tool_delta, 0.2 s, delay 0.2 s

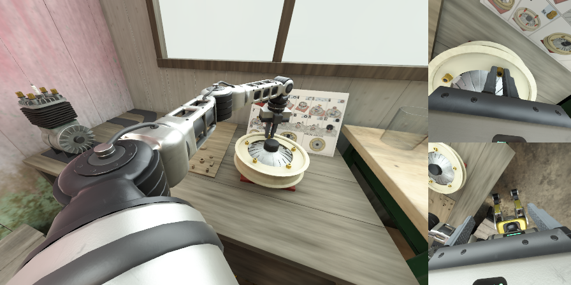R 246 -37 85, 0 100 0, 51 0 -86, 110. L 246 335 547, 0 100 0, 100 0 0, 13. Base. Head 60 35. Camera 451, 0 57 82, 100 0 0

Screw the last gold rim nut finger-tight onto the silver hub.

R500500500 L500500500500500596487 B500500500 E499500
